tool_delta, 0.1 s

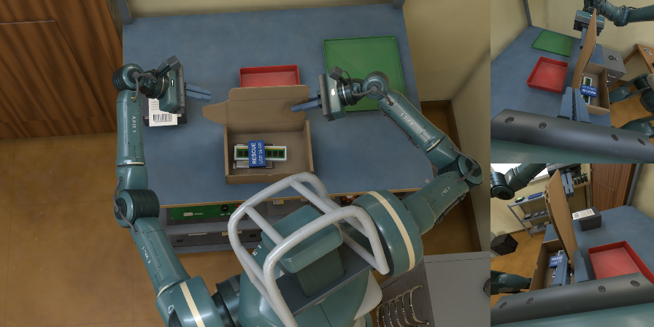R 143 1427 659, -91 42 -7, -8 1 100, 8. L -88 1385 665, 82 57 6, 8 -1 -100, 3. Base. Camera 2466, 1 94 33, 100 -1 0

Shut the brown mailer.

R499501501500500500492 L465514516500500500497 B500500500
